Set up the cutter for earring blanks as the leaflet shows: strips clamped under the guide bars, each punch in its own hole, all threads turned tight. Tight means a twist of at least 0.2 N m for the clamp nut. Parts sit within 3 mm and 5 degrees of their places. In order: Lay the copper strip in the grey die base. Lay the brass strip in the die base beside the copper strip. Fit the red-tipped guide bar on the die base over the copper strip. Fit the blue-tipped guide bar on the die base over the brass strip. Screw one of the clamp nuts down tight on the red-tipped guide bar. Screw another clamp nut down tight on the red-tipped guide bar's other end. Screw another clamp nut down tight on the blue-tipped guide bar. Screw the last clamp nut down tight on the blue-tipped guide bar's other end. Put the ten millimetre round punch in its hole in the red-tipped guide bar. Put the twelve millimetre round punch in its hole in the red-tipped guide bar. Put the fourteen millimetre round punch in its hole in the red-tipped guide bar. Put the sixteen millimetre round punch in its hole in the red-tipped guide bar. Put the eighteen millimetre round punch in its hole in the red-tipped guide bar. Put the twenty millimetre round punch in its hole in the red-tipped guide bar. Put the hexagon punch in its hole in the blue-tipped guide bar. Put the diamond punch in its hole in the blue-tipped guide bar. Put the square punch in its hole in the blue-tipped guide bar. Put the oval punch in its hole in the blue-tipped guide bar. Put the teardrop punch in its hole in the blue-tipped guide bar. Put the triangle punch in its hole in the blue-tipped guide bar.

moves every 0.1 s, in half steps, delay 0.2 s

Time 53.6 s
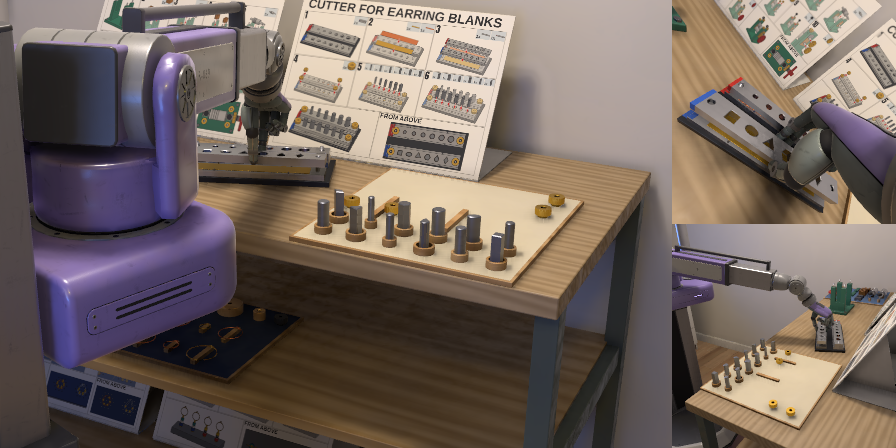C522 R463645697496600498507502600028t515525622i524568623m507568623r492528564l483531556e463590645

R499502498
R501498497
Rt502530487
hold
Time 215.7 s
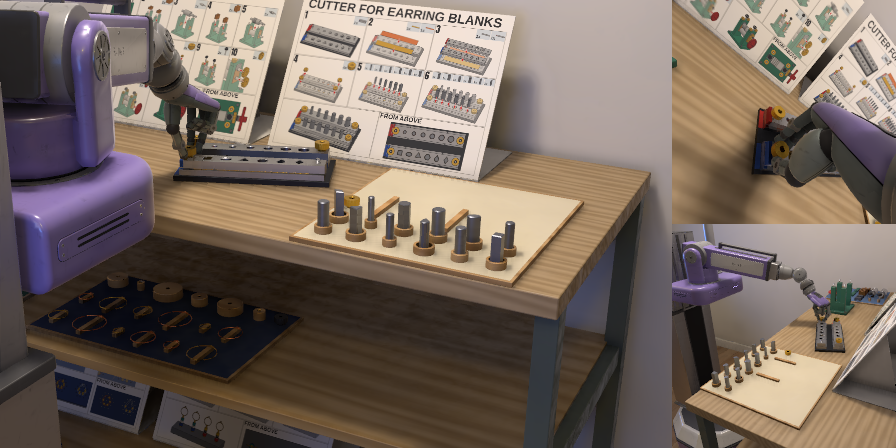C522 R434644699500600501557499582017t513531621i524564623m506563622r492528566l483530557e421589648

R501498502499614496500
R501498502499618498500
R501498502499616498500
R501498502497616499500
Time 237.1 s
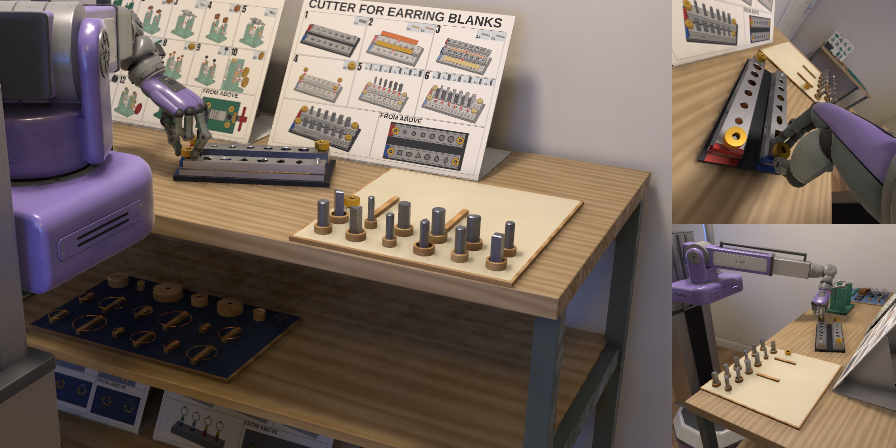C522 R434644700504600499589496455016t510532621i524562622m504564622r492529570l484531560e407591684

R502496495500550500500t514534482m501483492r500500496
R504496499498542501500i496484495
R503496497498530501500t514533483r500500497
R503496497500518500500t515533483m500483492
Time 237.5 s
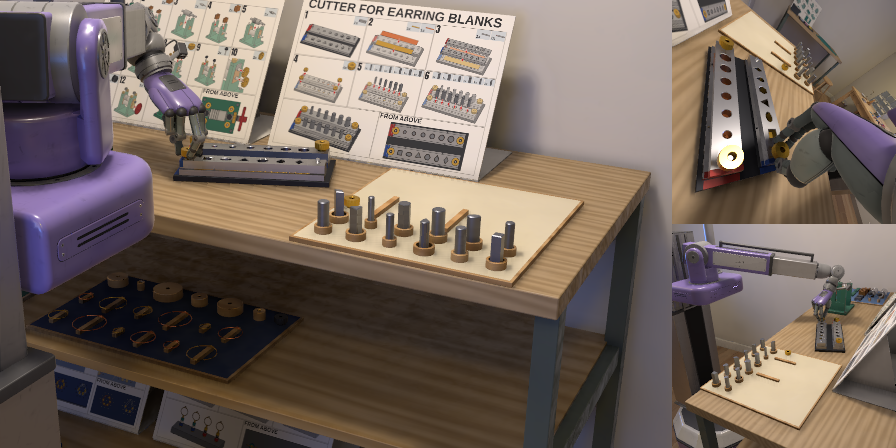C522 R434644699503600498569497428015t509532621i525562622m506564622r492529566l483531557e411591693

Ri496485495
Rt516532484
Rm499484493
Rt517531484i497485495
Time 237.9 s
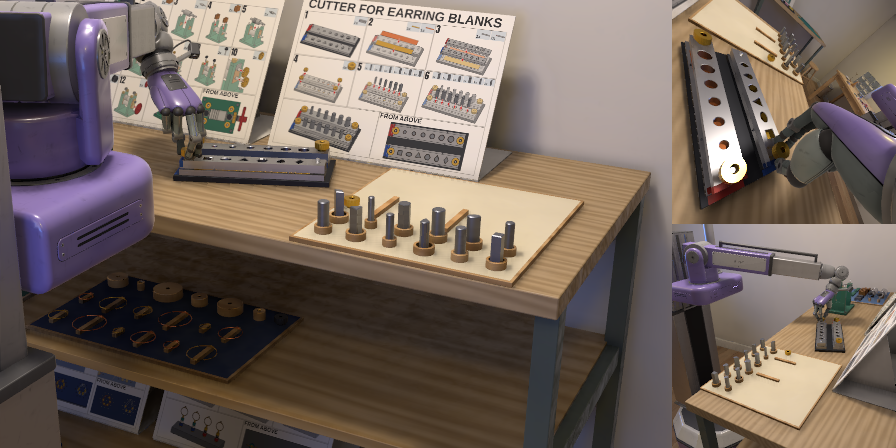C522 R434644699502600497559496419016t508532621i525562622m507564622r492528565l483531556e414591696

Rt513524490i498489497m499488495
Rt505509498i499496499m500496499r500500499
Rt499500500i499500500m500501500r500500501l500500501
Rt499500500i500501500r499500500l500500499
R501498497t501500499i500501500r500500499l501500500
Ri500501500m500501500r500500499l501500500
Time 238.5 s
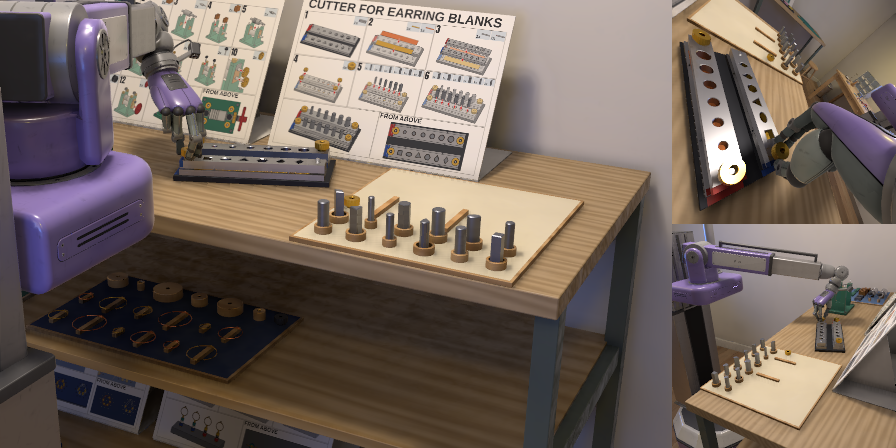C522 R434644699502600497558497419019t508530621i524564623m507565623r492528565l483531557e414591696

Rt502498499i500503500m500503500l500500501
Rt503493500i500507500m500507500r500500503l500499504
Rt506492501i500507500r500501506l499500509
Rt505496501l500500506
Ri500501500m499500500l500502509
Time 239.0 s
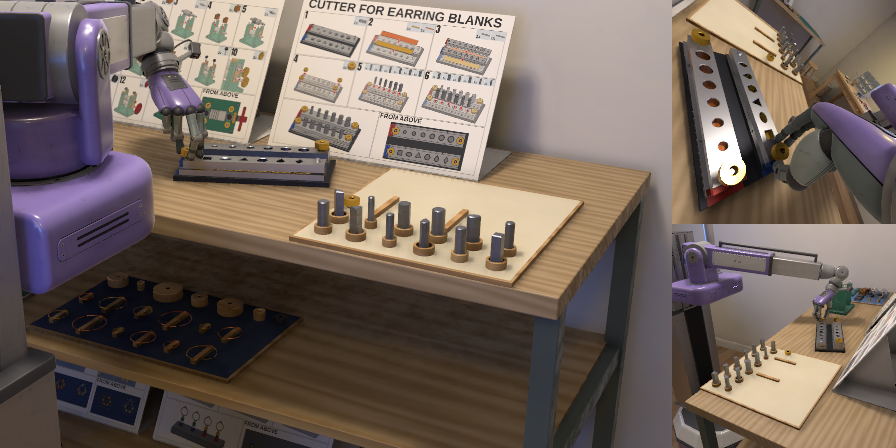C522 R434644699502600497558497419029t510525621i524569623m507570623r492528567l483530558e414591696

Rt501501500m500499500r499501503
Rt501501500r499501503
Rr499501503l500501504
Rr500501503
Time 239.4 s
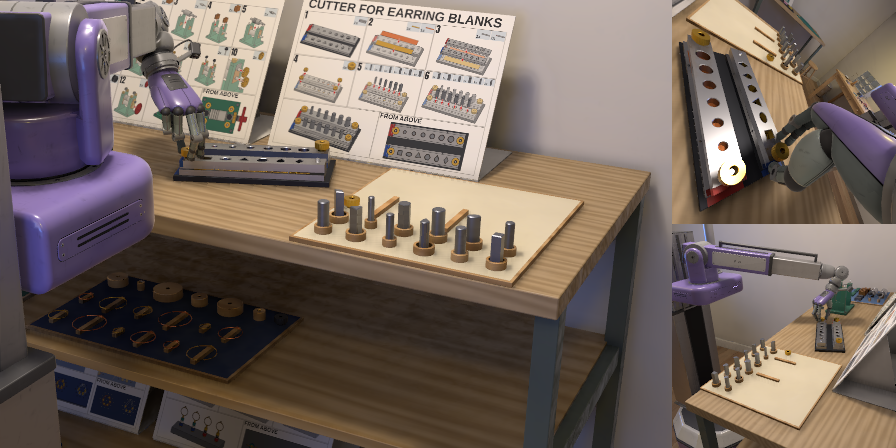C522 R434644699502600497558497419034t514523622i524571623m506572623r492530574l482531567e414591696

hold
R501496497t500498500i500503500m500503500
R501492497
R501486497
R501476497
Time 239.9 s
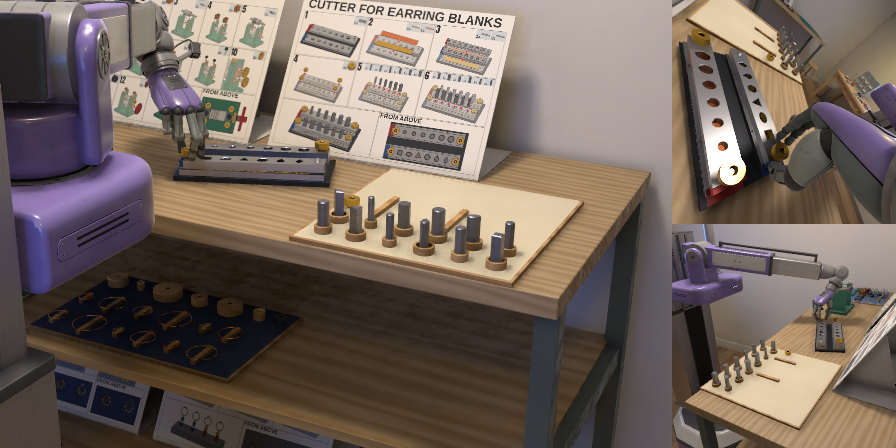C522 R434644699502600497558497419035t515522622i524573623m507573623r492531578l482532570e414591696

R502470499500498500500
R506466498500496500500
R517474494500484500500
R534486489501466502500
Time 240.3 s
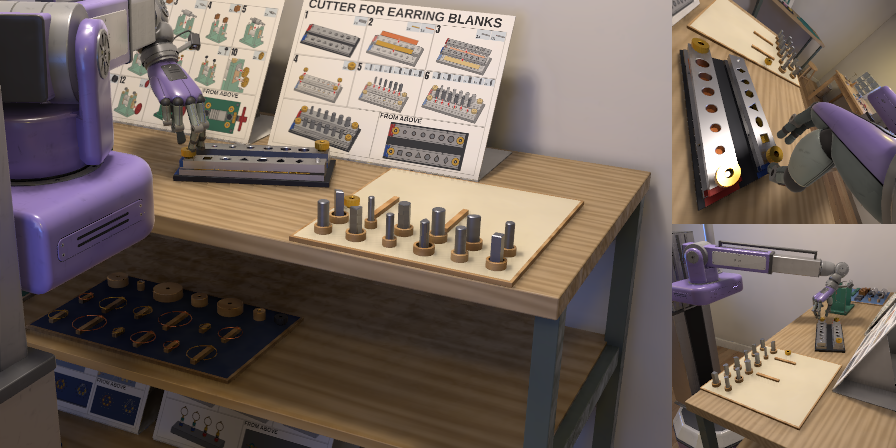C522 R435639699502600497559497419038t515521622i524574623m507574623r492531578l482532570e414587696

R556496485501444502500
R576498480502426499500
R588500473502412499500
R597502468502402499500
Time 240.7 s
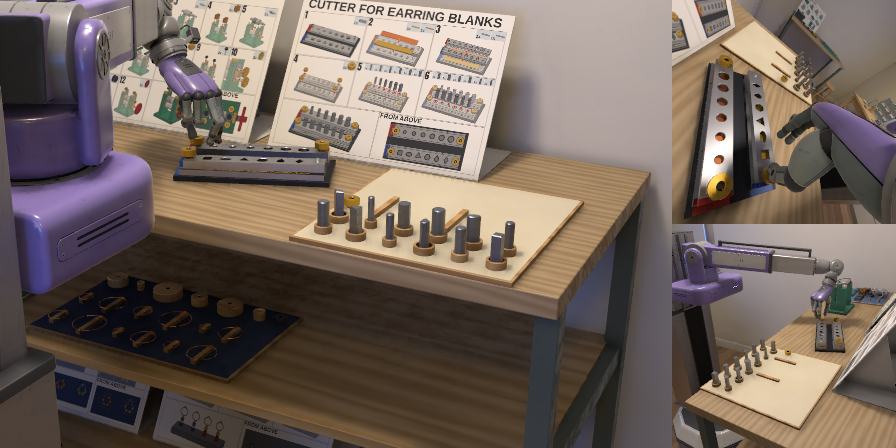C522 R443637698501600498579498439038t515521622i524574623m507574623r492531578l482532570e416584689

R598504465502398499500
R597506461502396499500
R593508456503398501500
R591508453503400501500
